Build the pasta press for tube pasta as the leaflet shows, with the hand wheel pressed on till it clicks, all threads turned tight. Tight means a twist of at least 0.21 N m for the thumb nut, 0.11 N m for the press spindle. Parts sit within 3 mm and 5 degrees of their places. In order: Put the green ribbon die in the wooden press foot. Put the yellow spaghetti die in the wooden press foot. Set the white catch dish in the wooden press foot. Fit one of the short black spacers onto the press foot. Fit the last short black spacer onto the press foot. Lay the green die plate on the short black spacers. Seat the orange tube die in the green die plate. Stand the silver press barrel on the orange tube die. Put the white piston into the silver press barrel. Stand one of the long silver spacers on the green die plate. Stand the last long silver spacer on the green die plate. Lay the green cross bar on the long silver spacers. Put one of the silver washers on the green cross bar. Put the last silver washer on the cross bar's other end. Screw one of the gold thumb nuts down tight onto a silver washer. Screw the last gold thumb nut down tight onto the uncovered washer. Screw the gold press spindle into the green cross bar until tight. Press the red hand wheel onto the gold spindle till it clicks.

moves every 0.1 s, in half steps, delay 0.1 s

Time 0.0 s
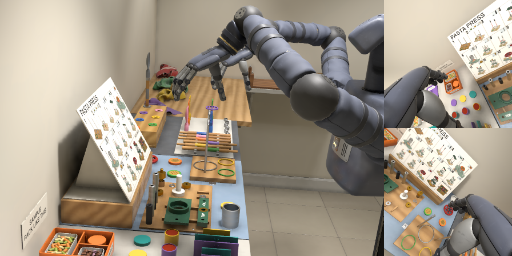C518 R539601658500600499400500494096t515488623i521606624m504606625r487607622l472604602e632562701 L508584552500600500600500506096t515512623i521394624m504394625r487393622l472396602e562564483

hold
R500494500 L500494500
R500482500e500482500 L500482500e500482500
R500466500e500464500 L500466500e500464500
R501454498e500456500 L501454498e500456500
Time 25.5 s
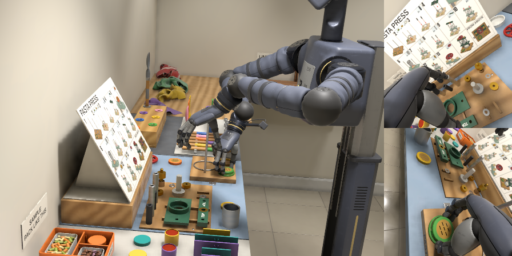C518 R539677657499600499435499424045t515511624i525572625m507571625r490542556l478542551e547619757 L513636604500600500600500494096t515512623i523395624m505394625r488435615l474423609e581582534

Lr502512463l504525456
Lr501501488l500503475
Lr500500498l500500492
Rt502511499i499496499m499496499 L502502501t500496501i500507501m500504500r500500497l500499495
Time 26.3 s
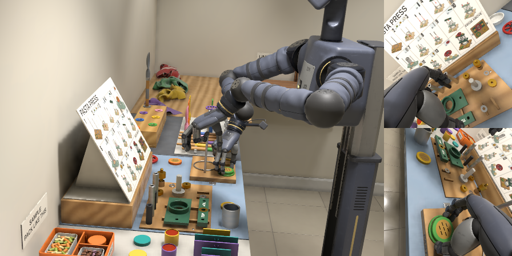C518 R539677657500600499435499424048t516510624i525574625m506572625r490542556l478542551e547619757 L516640603500600500600500495078t515501624i524410625m506406625r490460566l478461560e583583534

R500482500t499496500i500504500m500505500 L561562486499492502500t500495500i500502500m500505500
R502464501t500495500i500510500m500512500r500500503l501498502 L564568486499492502500t500495500i500502500m500502500
R503440502t500499500r500499504l500499503 L561572486500492500500t500487500i499506500m500506500r500500498l501500498
R504418505498500499500t500502500i499506500r500498507l501498506 L555576487500492500500t500499500i500499500m500501500r499500500l501500500
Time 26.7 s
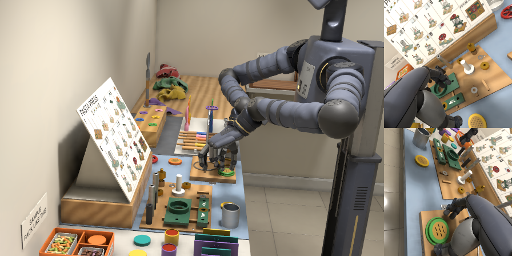C518 R540672658500600499434499425061t515505624i525581625m506582625r490542558l478541552e546617757 L530654600499600500600501501066t515493624i524414625m506411625r490460566l478461559e591588530

R505406514493502492500r500500504l500500504e489446527 L543576490500492500500t500503500r500500501
R503404525487502485500r500500504l500500502e502436547 L530570493500492500500m500499500r500500501l500500501
R495404536481502478500t500501500l500500502 L518554496i500499500
R486410547481502475500r500500502 L508536499
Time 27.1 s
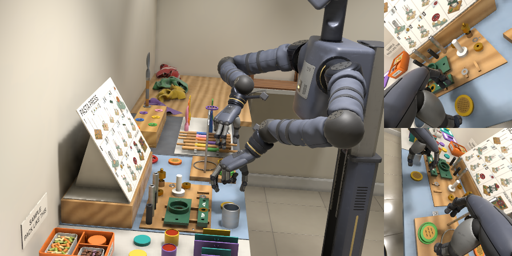C518 R541651661507599492433499425062t515508624i524585625m506586625r490541563l478540557e544606763 L538670598499600500600501506066t515493624i524413625m506413625r490460566l479461560e595594530

R473420558480502477500r500500502 L502518501
R463428565480502477500l501500501
R450438568480502477500r500499501 L500500500
R443446567478502476500
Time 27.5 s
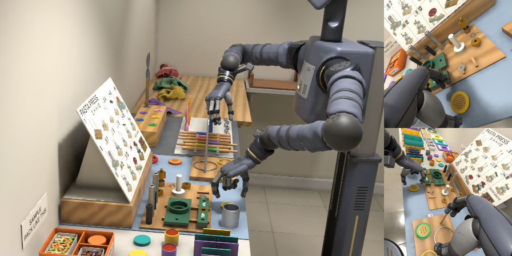C518 R534633674524594477432499427062t515508624i524585625m506586625r490541566l478540559e555594780 L539673598499600500600501506066t515493624i524413625m506413625r490460566l479461560e595597530

R436454570478502476500l500499501
R431462570480502477500
R428470568480502477500
R426476567479502479500
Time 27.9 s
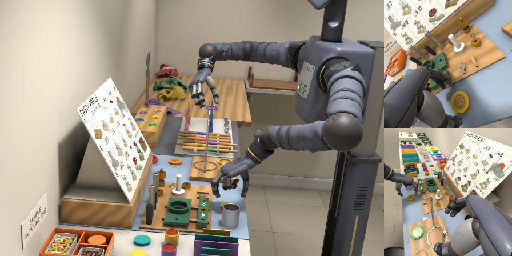C518 R520623689539584462430500428062t515508624i524585625m506586625r490540566l478539560e565591788 L539673598499600500600501506066t515493624i524413625m506413625r490460566l479461560e595597530

R423482567482500481500
R423488564488500486500
R424496560493500492500e475502481
R430504552e471498478
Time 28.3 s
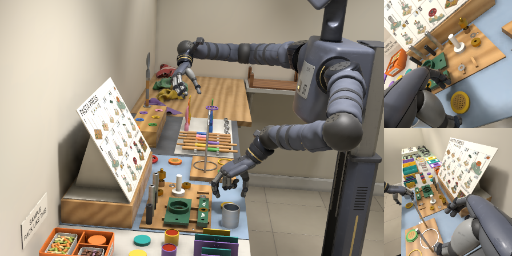C518 R503619703548573452430500429062t515508624i524585625m506586625r490540566l478539560e563594787 L539673598499600500600501506066t515493624i524413625m506413625r490460566l479461560e595597530

R450512535
R471516521
R488512509
hold
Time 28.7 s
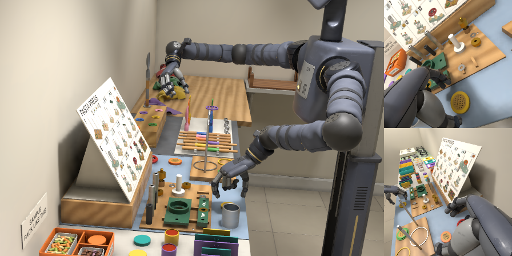C518 R494622710549573452430500429062t515508624i524585625m506586625r490540566l478539560e558594783 L539673598499600500600501506066t515493624i524413625m506413625r490460566l479461560e595596530

hold
hold
L500512500
L500526500
L500536500502498501500
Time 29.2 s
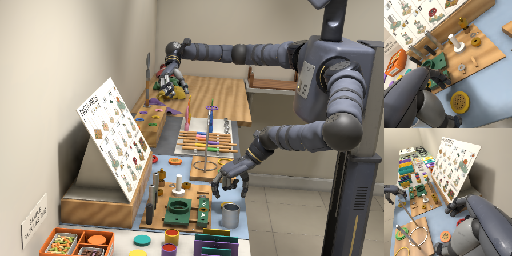C518 R494622710549573452430500429062t515508624i524585625m506586625r490540566l478539560e558594783 L539674598499600500600501507066t515493624i524413625m506413625r490460566l479461560e595597531

L501540498e490514507
L501534498500500500500
L500522500
L500512500
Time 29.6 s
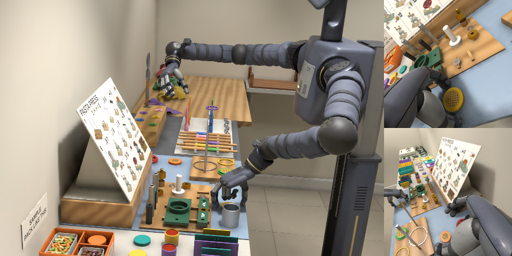C518 R494622710549573452430500429062t515508624i524585625m506586625r490540566l478539560e558594783 L539682598499600500600501507066t515493624i524413625m506413625r490460566l479461560e593600532

hold
R500500500
hold
Lt500495500i500504500m500504500
Lt500494500i500505500m500505500
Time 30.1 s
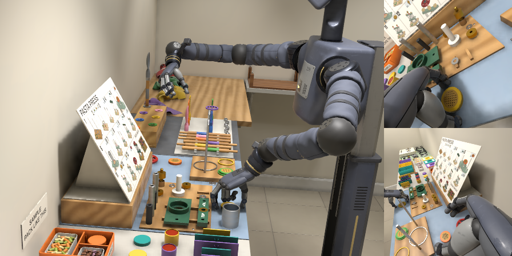C518 R494622710549573452430500429062t515508624i524585625m506586625r490540566l478539560e558594783 L539683598499600500600501507066t515494624i524413625m506413625r490460566l479461560e593600532

Li500505500
Lt500494500i500505500m500505500
Li500505500m500505500
Lt500494500i500505500m500505500
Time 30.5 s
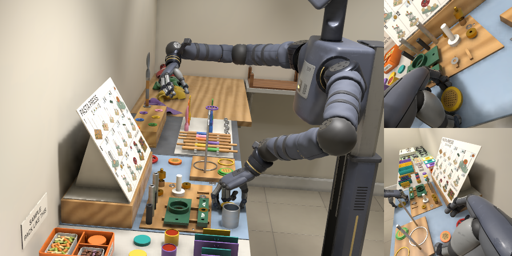C518 R494622710549573452430500429062t515508624i524585625m506586625r490540566l478539560e558594783 L539683598499600500600501507058t515492624i524420625m506419625r490460566l479461560e593600532

Li500505500m500505500
Lt500494500i500505500m500505500
Li500505500m500505500
Lt501499500i500505500m500505500
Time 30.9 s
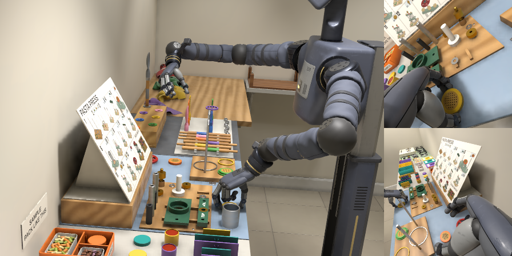C518 R494622710549573452430500429062t515508624i524585625m506586625r490540566l478539560e558594783 L539683598499600500600501507050t514489624i524425625m506425625r490460566l479461560e593600532

Li500505500m500505500
L501504498i500506500m500499500
Li500506500
Lt500494500i499502499m500502499
Lt501489500i499504499m500506499r500499498l500500498
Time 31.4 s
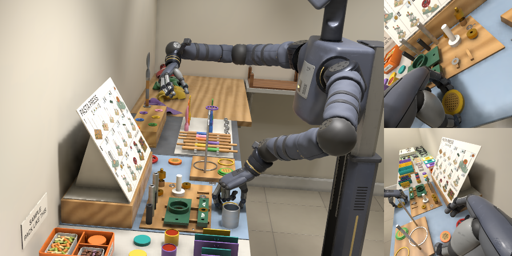C518 R494622710549573452430500429062t515508624i524585625m506586625r490540566l478539560e558594783 L538683598498600500600502507048t515490624i524429626m506426625r490460566l479461560e593600532

Lt501485499i499506498m500507498r500500497
L501502498r500500497l501500497
L500486500i499507499m500506499r500500497
L499466502r500500497l501499497
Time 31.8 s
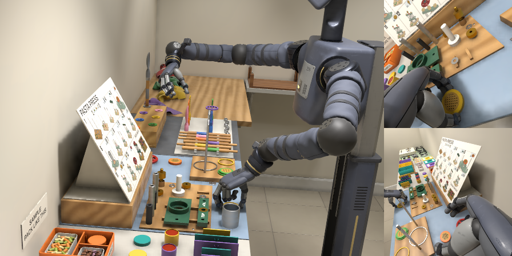C518 R494622710549573452430500429062t515508624i524585625m506586625r490540566l478539560e558594783 L539683598499600500600501507045t515488624i524429625m506428625r490460564l479461557e593600532

L499446514r500500497
L503440535
L503448565r500500497l500500498e446508521
L505462589e414524543
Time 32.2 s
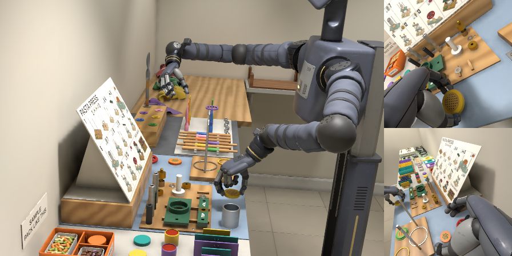C518 R494622710549573452430500429062t515508624i524585625m506586625r490540566l478539560e558594783 L539671604499600500600501507045t515489624i524429626m506429625r490460560l479460554e592598532

L503474601e401538563
L504482604r500499498l500499498e400544577
L505486605e403544590
L507490606e412544602
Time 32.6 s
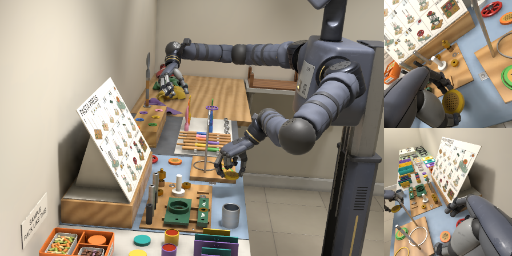C518 R493622710549573452430500429062t515508624i524585625m506586625r490540566l478539560e558594783 L540666626499600500600501507045t515489624i524429626m506429625r490459557l479459552e572606545

L506494608r499499499l500499499e423542607
L505498605e436540613
L504500606e448536614
L505502605m500506498r500498499e461530616
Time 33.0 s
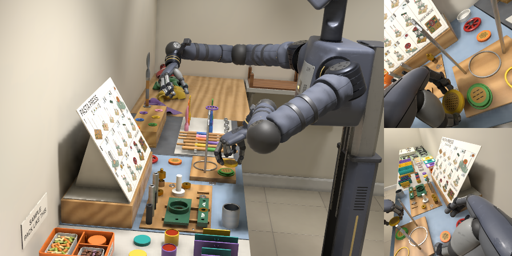C518 R494622710549573452430500429062t515508624i524585625m506586625r490540566l478539560e558594783 L541665649499600500600501507045t515489624i524429626m506429625r490459556l478458551e554615568

L505508605e472528612
L507514603e483526608
L506522598e493524601
L504530584e502522582
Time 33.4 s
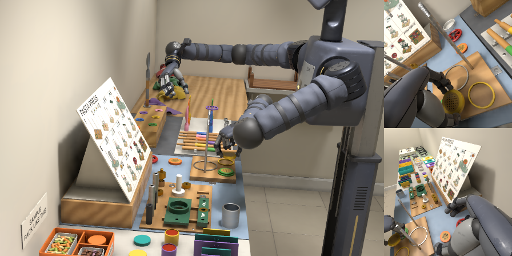C518 R494622710549573452430500429062t515508624i524585625m506586625r490540566l478539560e558594783 L542668672499600500600501507045t515489624i524429626m506429625r490457555l478458550e547621593

L501534554e507518550
L503532525
L502518507
L500504500
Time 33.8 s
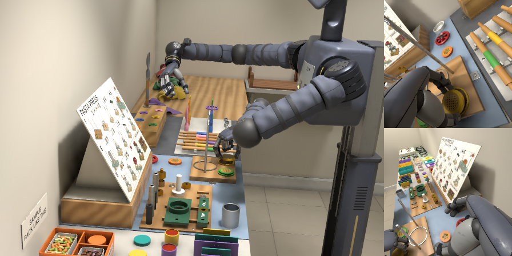C518 R494622710549573452430500429062t515508624i524585625m506586625r490540566l478539560e558594783 L542675683499600500600501507045t515489624i524429626m506429625r490457555l478458550e548626606

hold
hold
L493500500
L487502497
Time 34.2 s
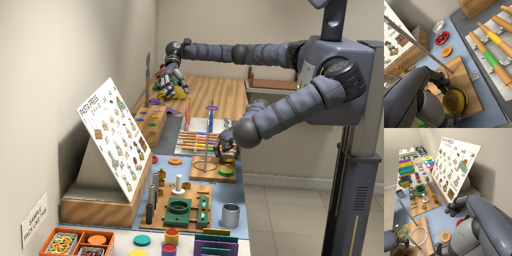C518 R494622710549573452430500429062t515508624i524585625m506586625r490540566l478539560e558594783 L542675683499600500600501507045t515489624i524429626m506429625r490457555l478458550e549626606

L491506498
L497510500
L500510500
L501510498
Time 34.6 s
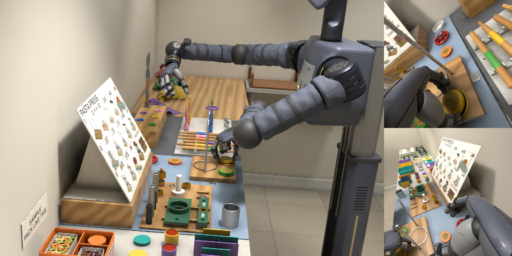C518 R494622710549573452430500429062t515508624i524585625m506586625r490540566l478539560e558594783 L540676683499600500600501507045t515489624i524429626m506429625r490457555l478458550e549626605

L501506498
hold
hold
Lt500493499i500503499m500503499
L500498500t500499500i500501500m500501500
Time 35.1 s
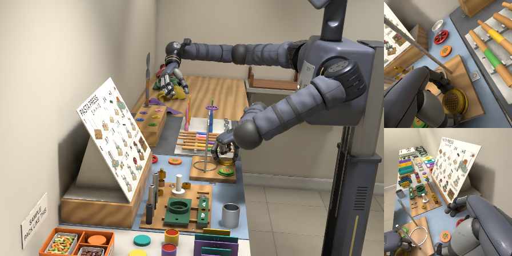C518 R494622710549573452430500429062t515508624i524585625m506586625r490540566l478539560e558594783 L540677683499600500600501507045t515489624i524429626m506429625r490457555l478458550e549626605

Lt500501500i500498500m500498500
L500494500t500502500i500497500m500497500
L500480500t500503500i500496500m500496500
L501464496t500507500i500487500m500488500r500501502l500501501
